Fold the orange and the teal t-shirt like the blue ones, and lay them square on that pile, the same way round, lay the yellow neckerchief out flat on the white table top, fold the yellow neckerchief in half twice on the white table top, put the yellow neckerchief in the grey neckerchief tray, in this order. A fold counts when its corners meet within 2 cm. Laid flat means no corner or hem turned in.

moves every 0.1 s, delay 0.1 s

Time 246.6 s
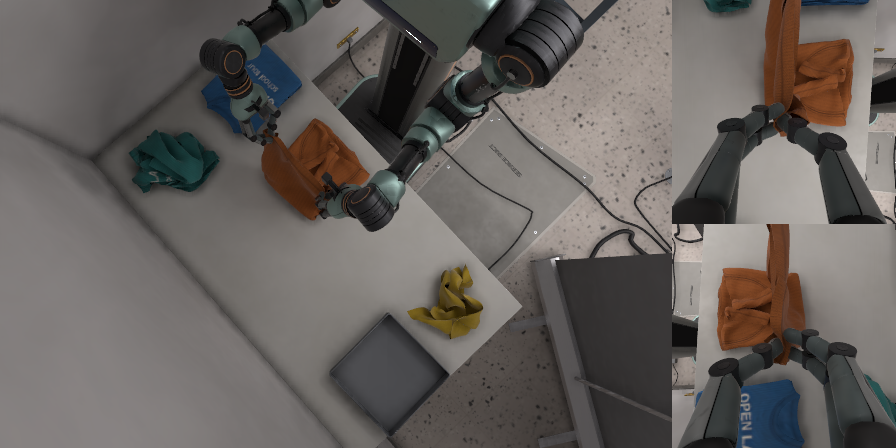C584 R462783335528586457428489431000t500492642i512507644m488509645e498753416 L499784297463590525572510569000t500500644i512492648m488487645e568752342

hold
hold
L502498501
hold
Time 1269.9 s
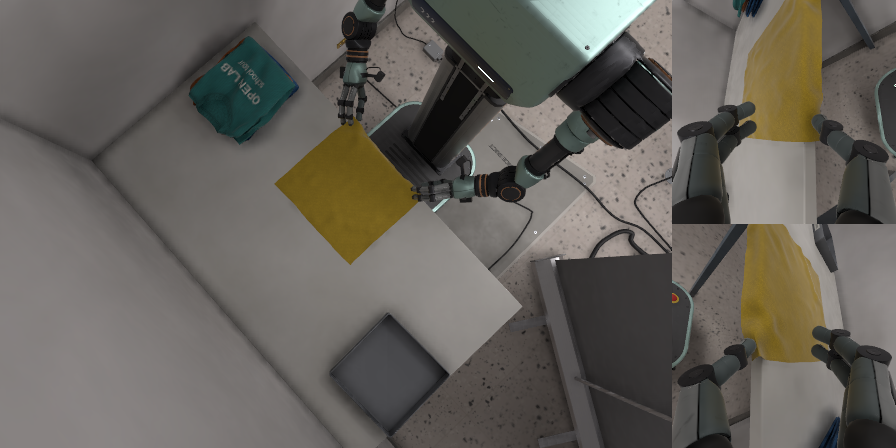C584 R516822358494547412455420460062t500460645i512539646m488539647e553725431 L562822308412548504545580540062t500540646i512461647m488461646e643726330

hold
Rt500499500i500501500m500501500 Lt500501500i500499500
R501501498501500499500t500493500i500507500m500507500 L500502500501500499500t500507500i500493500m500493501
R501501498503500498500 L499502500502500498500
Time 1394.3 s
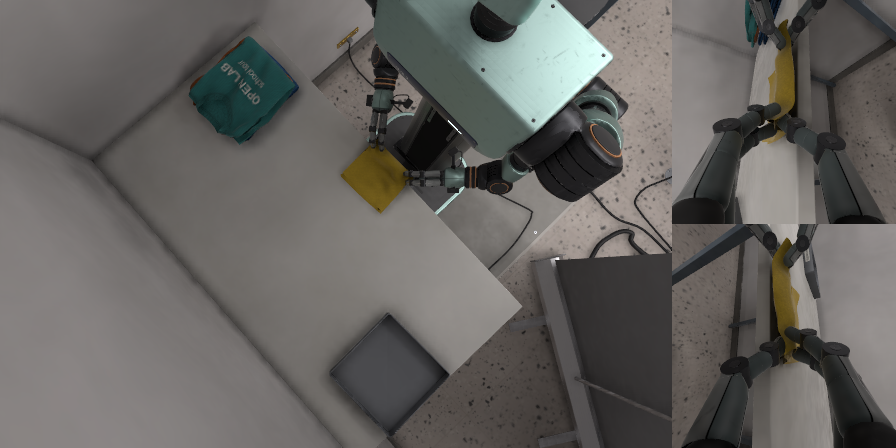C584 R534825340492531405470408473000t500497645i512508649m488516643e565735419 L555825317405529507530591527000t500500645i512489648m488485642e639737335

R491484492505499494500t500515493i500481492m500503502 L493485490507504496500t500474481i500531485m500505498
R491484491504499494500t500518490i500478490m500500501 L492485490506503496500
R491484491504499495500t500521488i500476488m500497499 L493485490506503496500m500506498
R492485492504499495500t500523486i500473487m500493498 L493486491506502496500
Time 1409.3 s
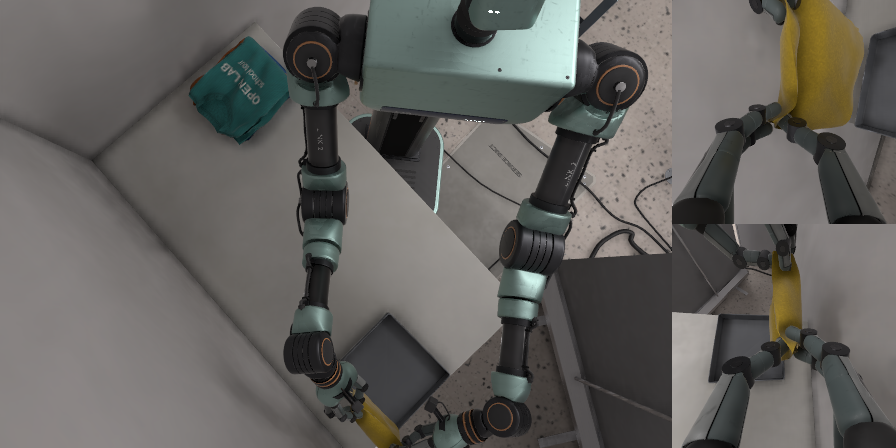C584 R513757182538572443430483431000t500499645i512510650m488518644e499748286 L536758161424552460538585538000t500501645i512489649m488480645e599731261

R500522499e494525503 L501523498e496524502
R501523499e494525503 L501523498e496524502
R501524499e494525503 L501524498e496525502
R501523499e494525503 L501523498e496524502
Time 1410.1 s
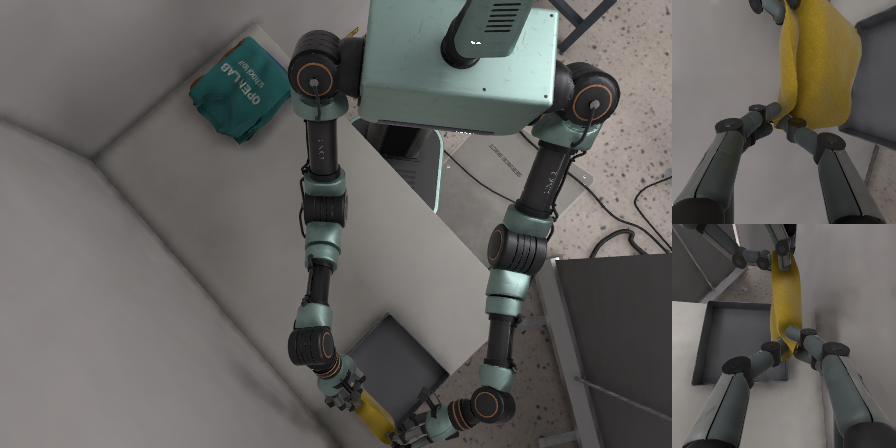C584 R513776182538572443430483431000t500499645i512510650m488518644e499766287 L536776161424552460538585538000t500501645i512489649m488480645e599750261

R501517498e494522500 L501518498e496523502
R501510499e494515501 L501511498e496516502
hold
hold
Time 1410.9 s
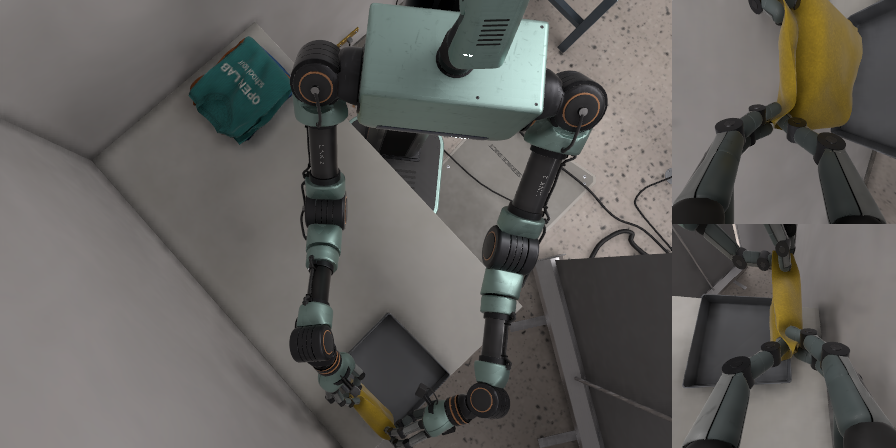C584 R513782182539572443430483431000t500499645i512510650m488518644e499774286 L536783162424552460538585538000t500501645i512489649m488480645e598758261

hold
hold
hold
hold
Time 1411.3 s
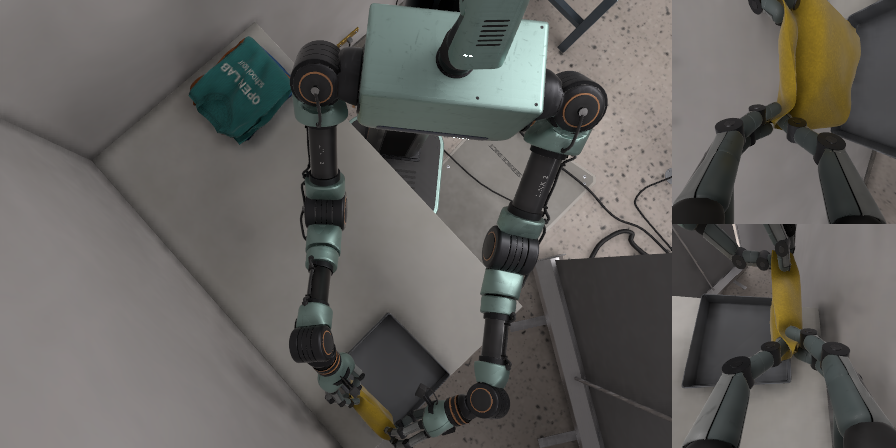C584 R513782182539572443430483431000t500499645i512510650m488518644e499774286 L536783161424552460538585538000t500501645i512489649m488480645e598758261

hold
R501502499
R501503499 L501503498
R501504499 L501504498
R501506499 L501506498
R501508499 L501509497500500499500
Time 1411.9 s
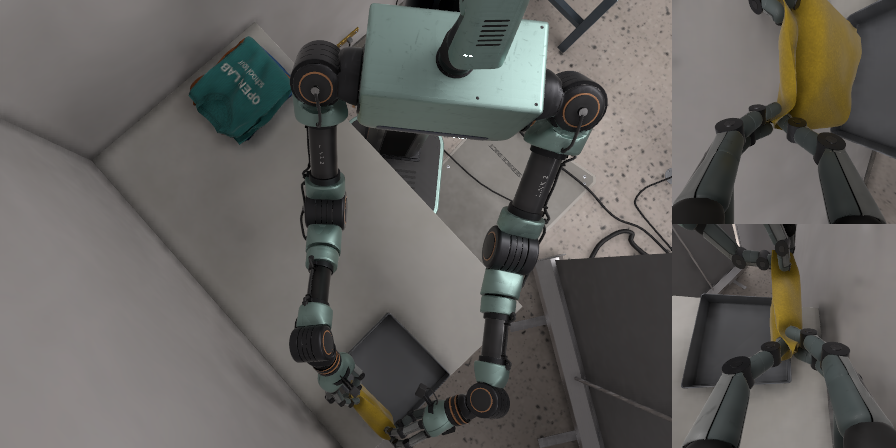C584 R513783182539572442430483431000t500499645i512510650m488518644e499774286 L536783161424552460538585538000t500501645i512489649m488480645e598758261

R501511500501500499500 L502512498
R501513500 L502513498
R501515500501500499500 L503514499500499499500
R501514500t500515492i500478490m500499500 L503514498
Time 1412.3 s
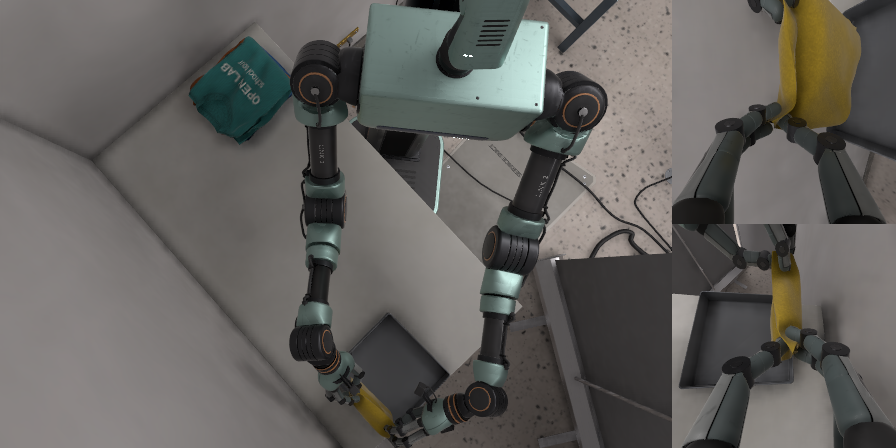C584 R513786183539572443430484431000t500499645i512510650m488518644e499775287 L537787161425552460539584538000t500501645i512489649m488480645e599758261

R502514500501500499500t500518490i500476489m500496499 L502514499500499498500
R502513501t500520487i500474487m500494498 L503514500501500498500t500485491i500521491m500501499
R503514502501499499500t500523485i500472485m500492497 L503513500502500498500t500483490i500523490m500503499
R504513502501499499500t500525483i500469484m500492497 L505514500503500498500t500480487i500525488m500506498
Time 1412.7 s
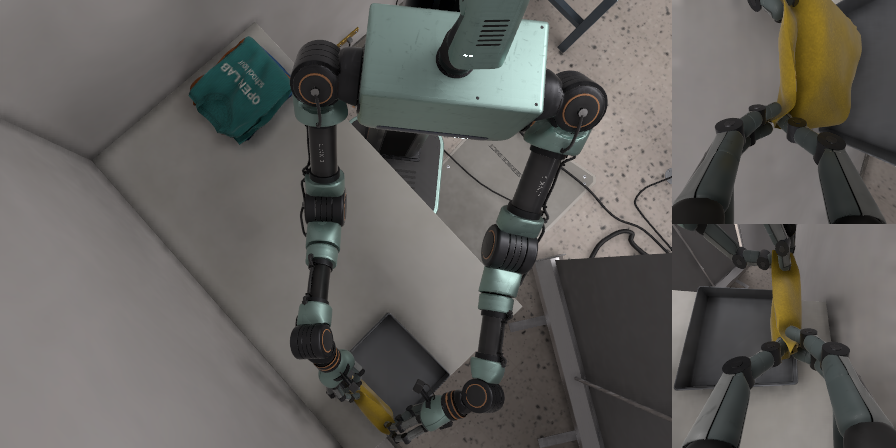C584 R514791183540572444429485431000t500499645i512510650m488516644e499776289 L537792162426554459540583538000t500501645i512489649m488480644e598759262

R504513502502499499500t500527481i500467482m500491496 L505513501503500497500t500478486i500527487m500507498
R505512503502499499500 L506512502503500496500t500476483i500529485m500508497
R506512504502498499500m500492497 L506511503503500496500t500473481i500531483m500508497
R507510505501498499500 L507510503503500497500
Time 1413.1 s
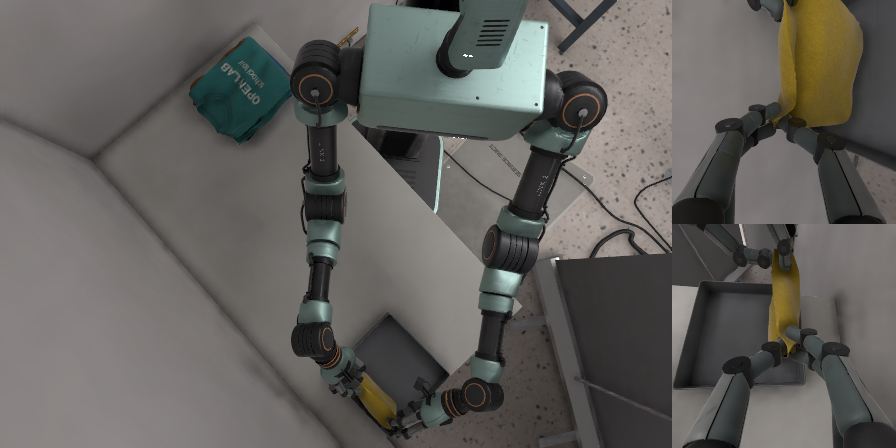C584 R515796184542573446430488429000t500499645i512509650m488514643e499778290 L539797163429559462543580542000t500500645i512489649m488485643e599759262

R507510506502498499500 L507510504504500497500
R507510505502498499500 L508510504504500496500
R507510505502497498500 L508510504504500496500
R507510505501497498500 L508510503504500496500
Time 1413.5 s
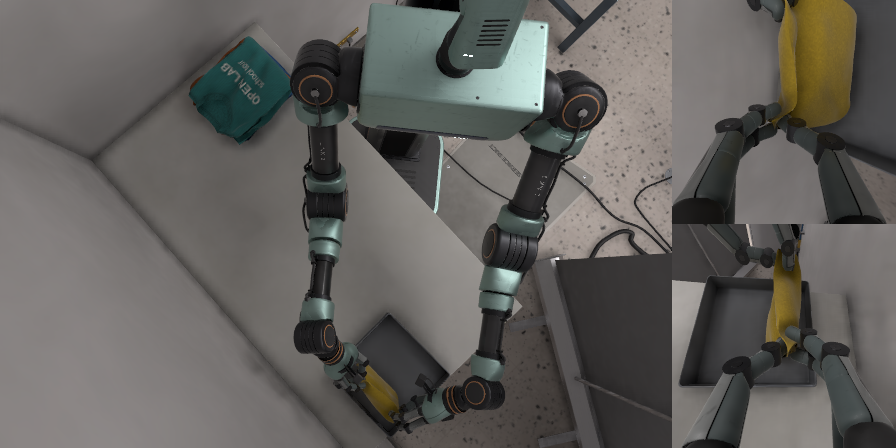C584 R518800187545573448432490427000t500499645i512509650m488514643e500779292 L541800166431564465547576545000t500500645i512489649m488485642e599761263

R506510506501498498500 L507510503504500497500
R507510506501498498500 L507510504504501497500
R507510506502498498500 L508510505504501496500
R507510505502498498500 L508509504504500496500
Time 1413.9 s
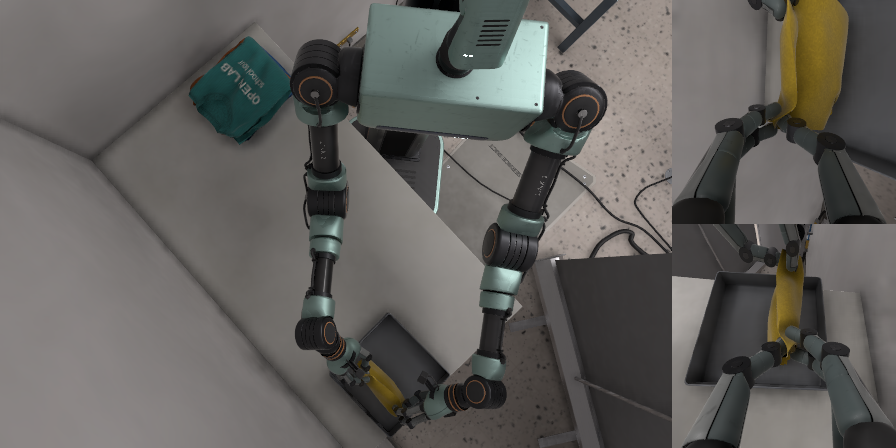C584 R521804190549572451434493425000t500499645i512509650m488514643e500781294 L544804168434569469551571549000t500500645i512489649m488486642e600761263

R507510506502498497500 L508510504505500496500
R507510506502497497500 L508510504505500496500
R506510505502497498500 L507509504504500496500
R506510505502498498500 L507509503504500496500
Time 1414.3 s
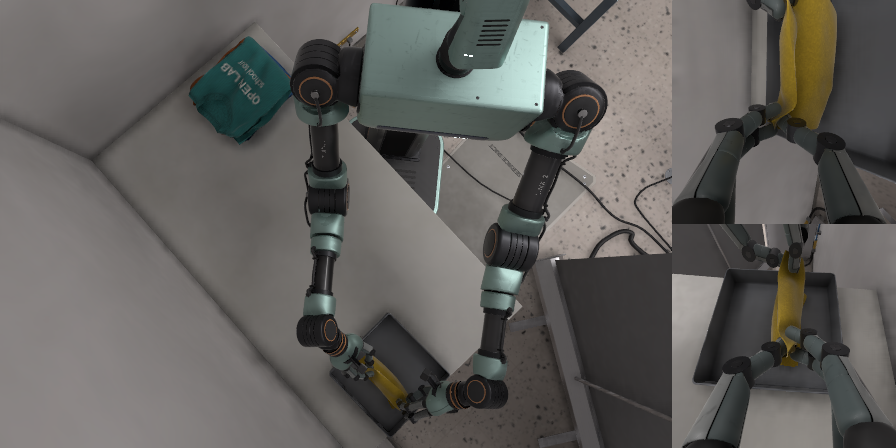C584 R524807192553571454437497423000t500499645i512509650m488514643e501782295 L547807171438574473555565553000t500500645i512489649m488486642e600761263

L505507502
R502503501
hold
L501501497
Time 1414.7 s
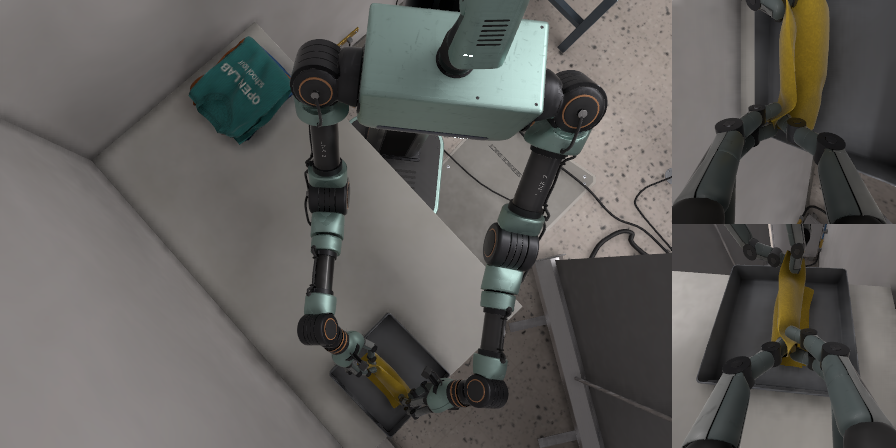C584 R525809194555571456438500422000t500499645i512509650m488514643e501782296 L549809173441577476557561555000t500500645i512489649m488486642e600762263

hold
R500500498 L500500497
R500499498 L500500496499500500500
R498498497 L499498495498500501500
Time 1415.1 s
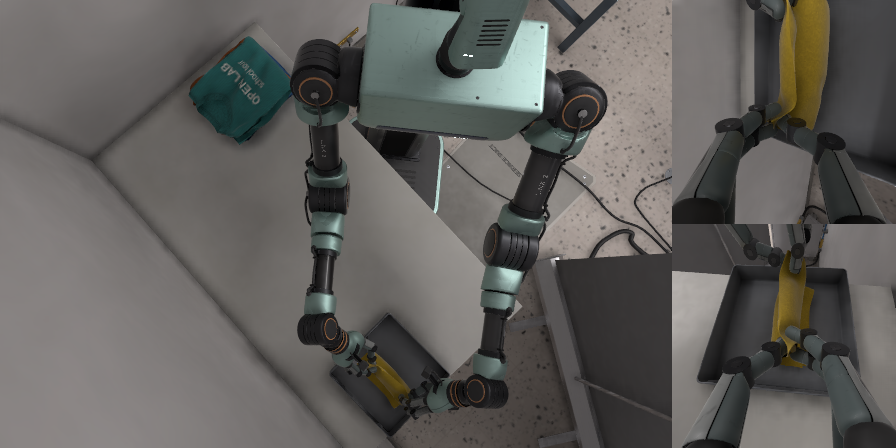C584 R525809194555571456438500422000t500499645i512509650m488514643e501782296 L548809173441577476557561555000t500500645i512489649m488486642e600762263

R497496496500501501500 L497496495498500502500
R495493494499501502500 L496494494497500503500
R495491494499501502500 L495493492496500504500
R494491493499502502500 L495493492496500505500
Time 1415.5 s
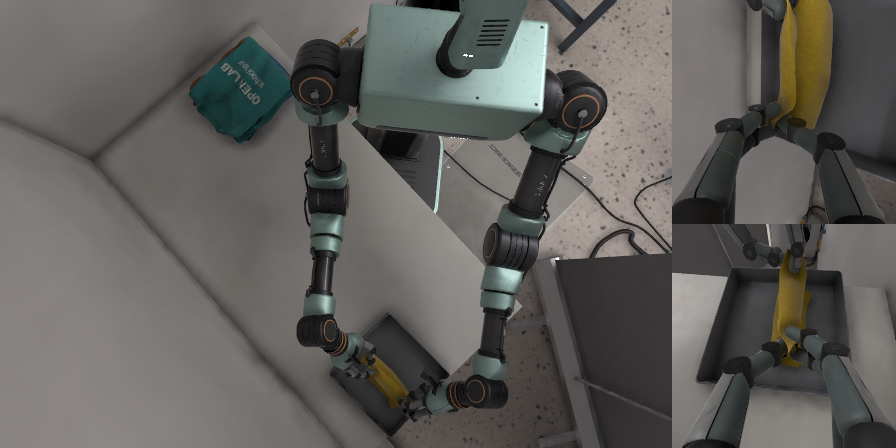C584 R524807193554571455437499422000t500499645i512509650m488514643e501781295 L547807171439575474555564554000t500500645i512489649m488486642e600762263

R494491493 L495492492496500504500
R494491493499502501500 L495491492496500504500
R494490494499502502500 L495491493495500504500
R495490494499502502500 L496491493495500505500
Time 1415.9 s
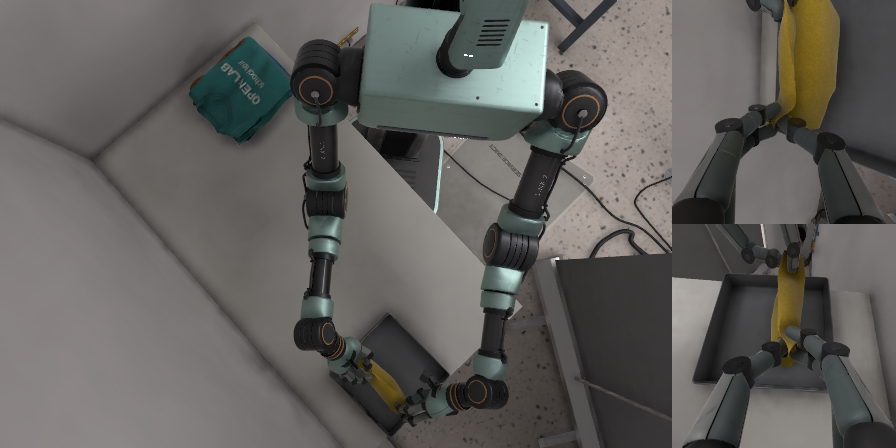C584 R521803190552571453435496424000t500499645i512509650m488514643e500780293 L545803169435570470551570550000t500500645i512489649m488486642e600762263

R496489494499501502500 L496491494496500505500
R496489494499502502500 L496490493496500504500
R495489494499502503500 L496490493495499504500
R495489494499502502500 L496490493495499504500
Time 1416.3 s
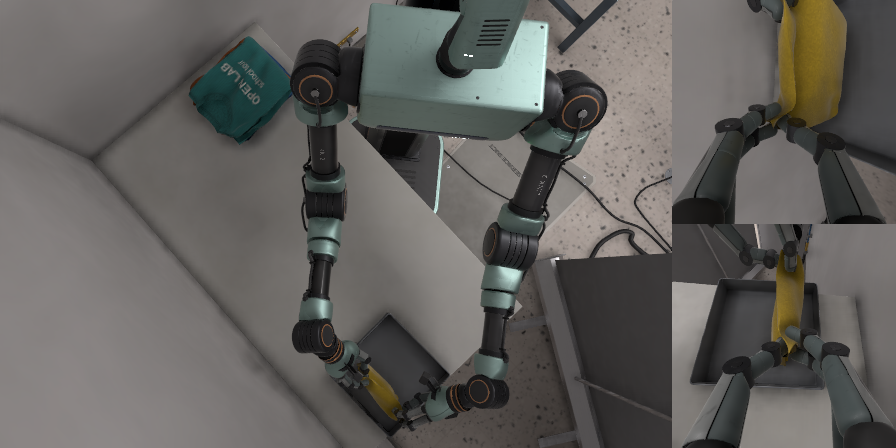C584 R519799188549572450434493425000t500499645i512509650m488514643e499779292 L543799167431564466547576546000t500500645i512489649m488486642e600762264

R495490494499502502500 L496491493495499505500
R495491494499502502500 L495492492495500505500
R494492493500502502500 L494494492495500504500
R493493492500501502500 L493494491495499504500
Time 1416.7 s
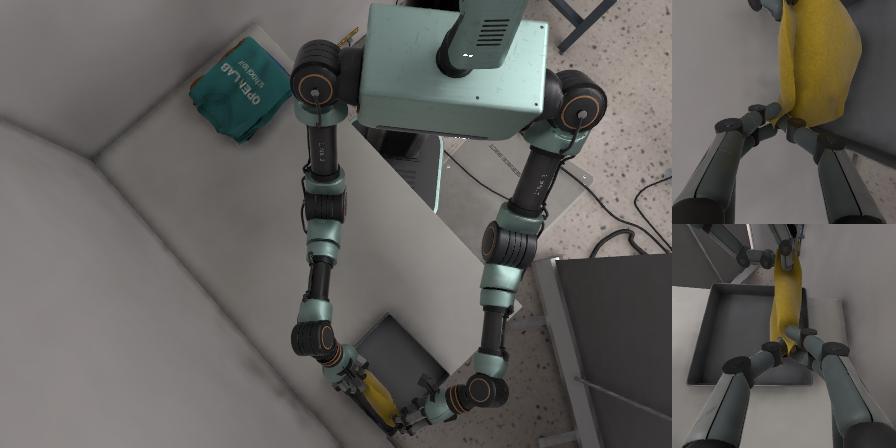C584 R517794186545572448432490427000t500499645i512509650m488514643e499778290 L540795165428557461542581541000t500500645i512489649m488486642e600763264

R492495491499501502500 L492496491495499504500
R491497491 L492498490495499504500
R491499490499501501500 L492499489496499504500
R492500491 L493501490496499504500
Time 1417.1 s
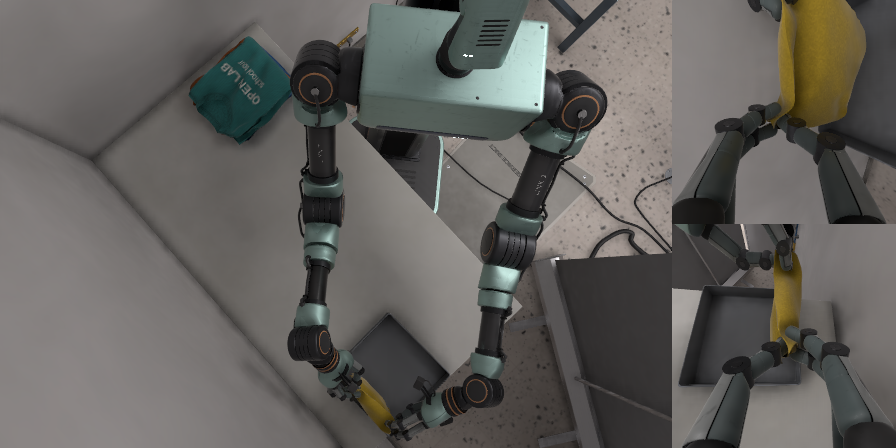C584 R514792183543572446431488429000t500499645i512509650m488514643e497775288 L537792162425550456537586535000t500500645i512489649m488486642e599762264

R494502493 L495503491497500503500
R496502495500501500500 L497504494498500502500
R498502496 L499502495
hold
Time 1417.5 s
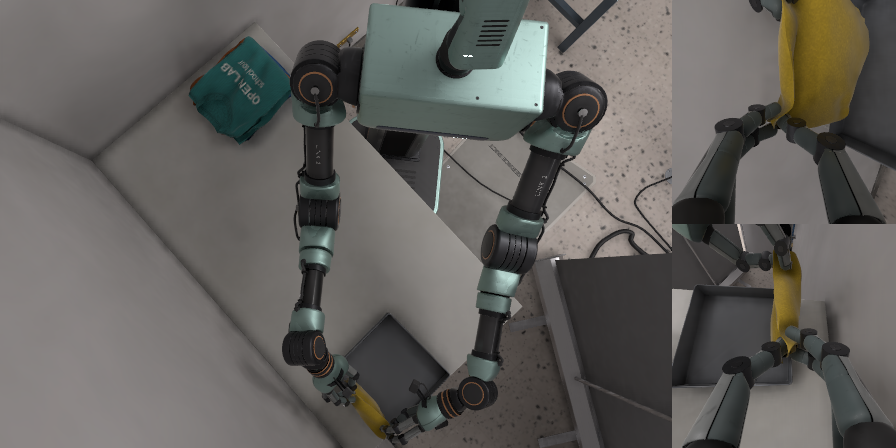C584 R511792180542572445430487429000t500499645i512509650m488514643e496774286 L534792159423545454533589532000t500500645i512489649m488486642e598759262

hold
hold
hold
hold
hold
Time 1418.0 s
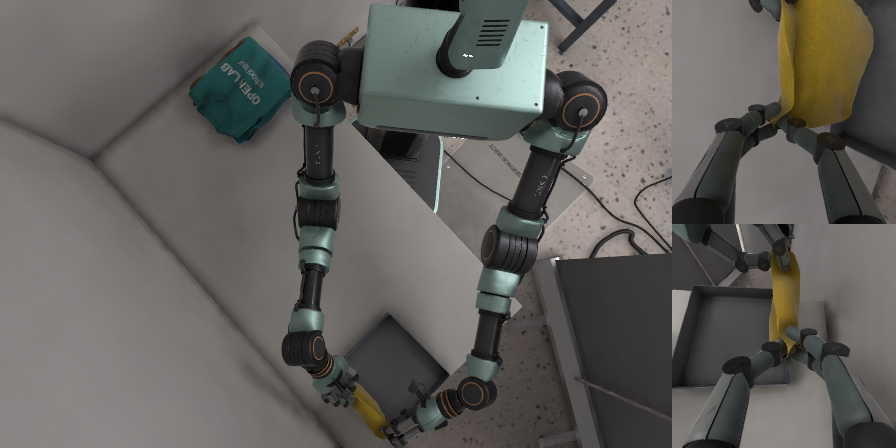C584 R511792180542572445430487430000t500499645i512509650m488514643e495774286 L534793159423545454533589532000t500500645i512489649m488486642e598759262

R501502499 L501502497500500501500
R501503499 L500504497499500501500
R500505498 L500506497
R500507498 L500508497499499501500
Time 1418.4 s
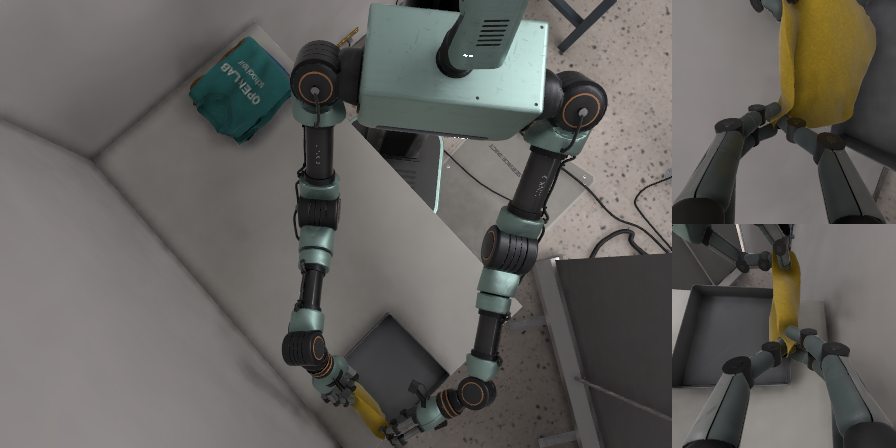C584 R511793180542572445430487430000t500499645i512509650m488514643e495774286 L534793159423544454532589531000t500500645i512489649m488486642e598758261

R500510498 L500510497498498501500
R500512499 L501514498498498501500
R501513500 L502514498
R502512501 L503513499500499500500
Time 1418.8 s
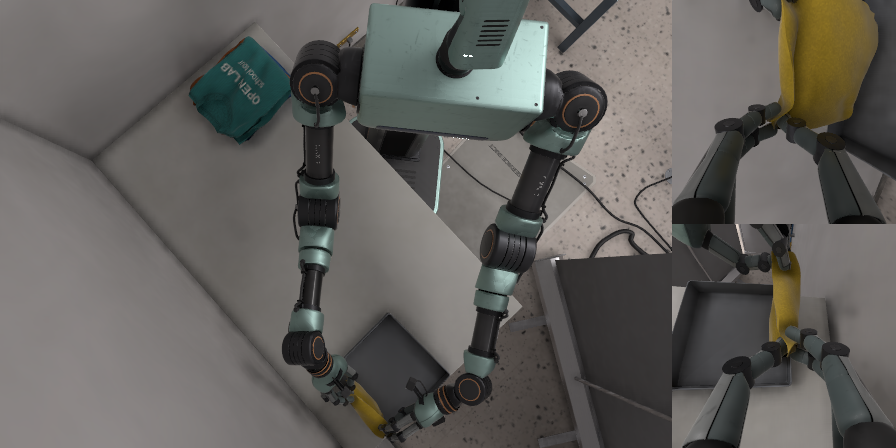C584 R510796180542572445430487430000t500499645i512509650m488514643e495774287 L534797159424542451531590530000t500500645i512489649m488486642e598760262

R504512502 L504511500501500498500
R506510504501499500500 L506510502503500497500
R507509505 L507507503505501496500
R508508506501499500500 L508508504506501496500
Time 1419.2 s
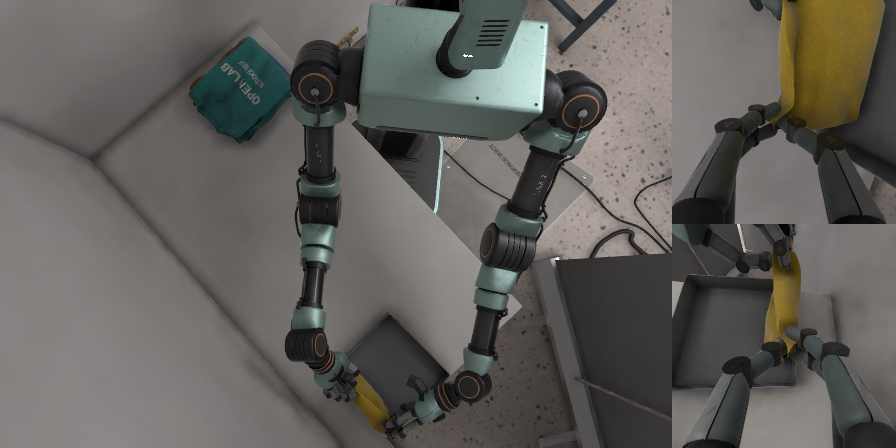C584 R512800181543572446431487429000t500499645i512509650m488514643e496776288 L535801160425545452533589532000t500500645i512489649m488486642e598761263

R508508506501498500500 L508508503506501495500
R508507506501498499500 L509508504506501495500
R507507506502498499500 L509507504506502495500
R508508506502498499500 L509507504506502495500
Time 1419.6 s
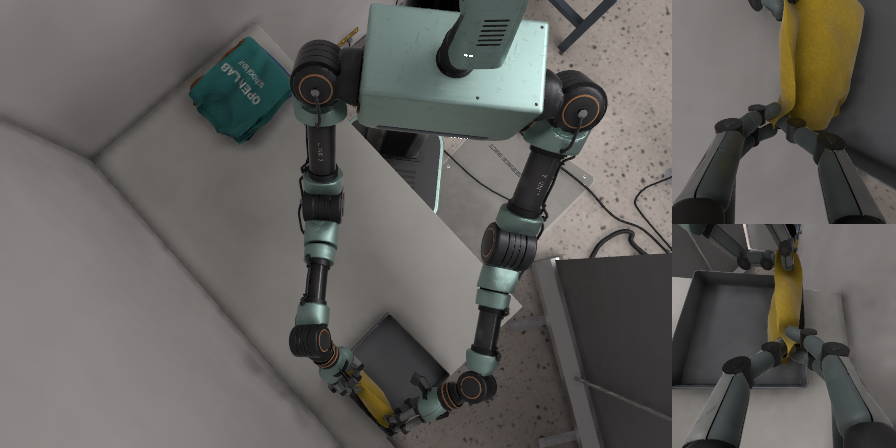C584 R515803184544572447432489428000t500499645i512509650m488514643e498778290 L538803163427554458539584538000t500500645i512489649m488486642e599761263

R508508506502498499500 L508506503506501495500
R507508506501498498500 L508507504506501495500
R507508505501498498500 L508508504505501495500
R507508505502498498500 L508508504505500496500
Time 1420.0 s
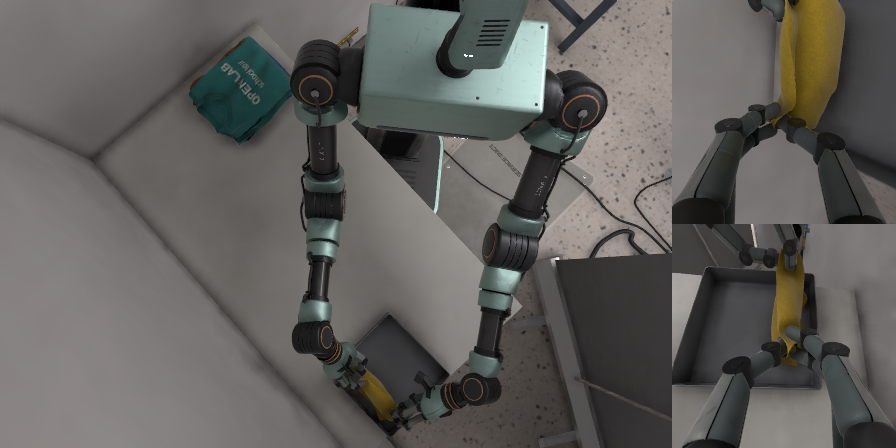C584 R518805187547572450434492425000t500499645i512509650m488514643e499779292 L541806166430562464546577544000t500500645i512489649m488486642e600761263

R508508506502498498500 L508509504505500496500
R507509506502498497500 L508508504505500496500
R507509506 L508508504505501495500
R506508505501499498500 L508508504505501495500
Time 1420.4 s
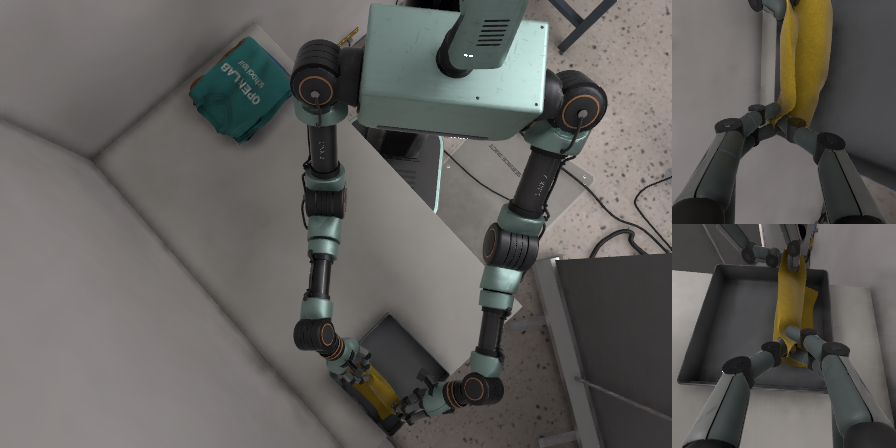C584 R521808190551572453436496423000t500499645i512509650m488514643e499780294 L544808169434568468550572549000t500500645i512489649m488486642e600762263

R507508505501498498500 L508508503505500496500
R507509505502498498500 L508508504505500495500
R508509506502498498500 L508508504505500495500
R508508506502498498500 L508507504505500495500
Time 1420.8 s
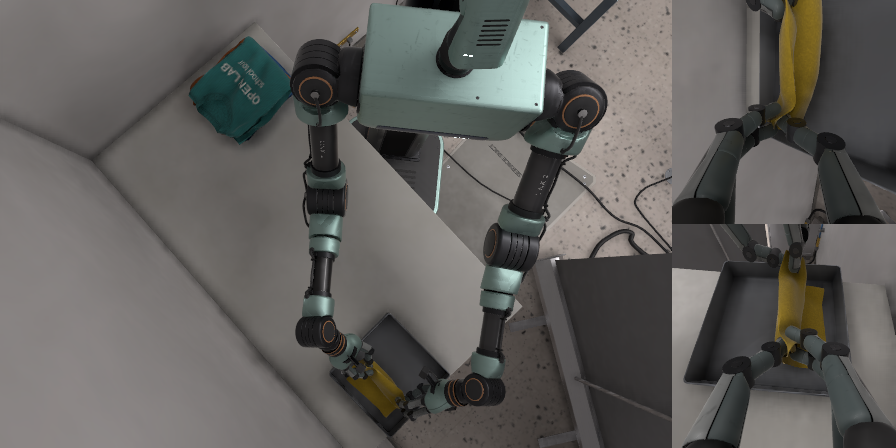C584 R524811192554571455437499422000t500499645i512509650m488514643e500781295 L547811171438574473555565553000t500500645i512489649m488486642e600761263

R507508506501498498500 L508508504505500495500
R507508505501498498500 L507508504505500495500
R507509506502498498500 L507508504505500495500
R507508506502498499500 L507508504505500495500
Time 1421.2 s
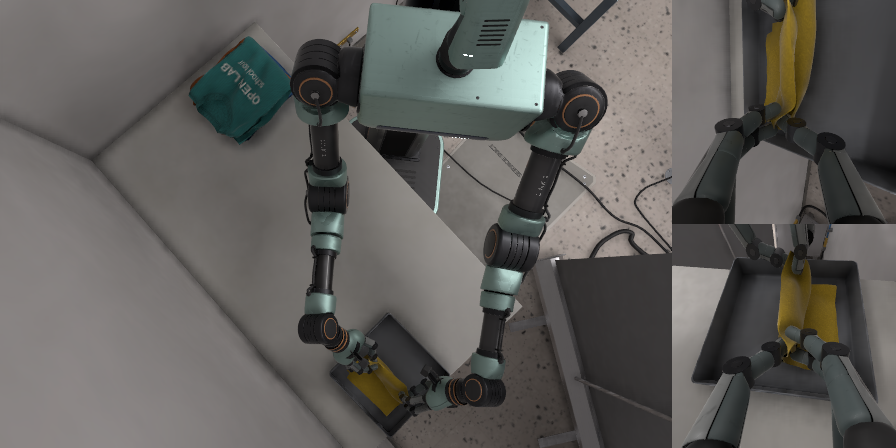C584 R527814195557570458440502420000t500499645i512509650m488514643e501783297 L550814174443579478558558557000t500500645i512489649m488486642e600761263

R507509506501498499500 L508508504504500495500
R507508505501498498500 L508507504504500495500
R507508505501498497500 L508508504504500495500
R507509506501498498500 L507508503505500496500
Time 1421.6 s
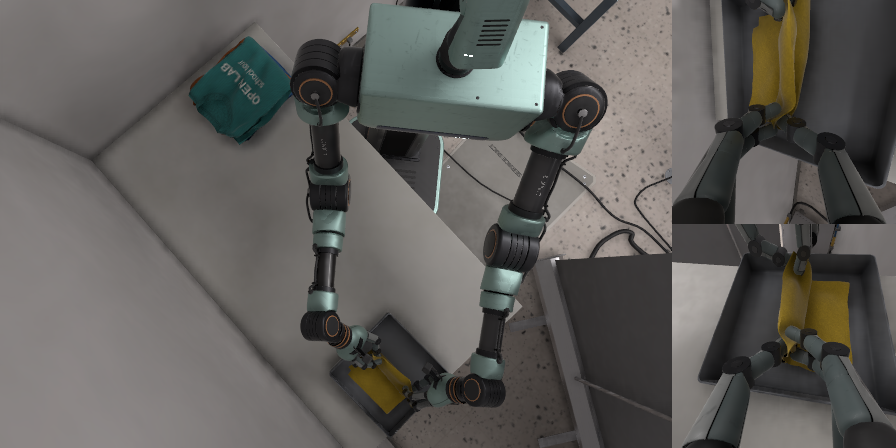C584 R529817198560569461442504419000t500499645i512509650m488514643e502784298 L553817177448584483562550560000t500500645i512489649m488486642e600761263

R507509506501498498500 L507508504505500496500
R507508506501498498500 L507507503504500495500
R506507505501499498500 L507507503503500496500
R505506504501499498500 L505505502503500497500
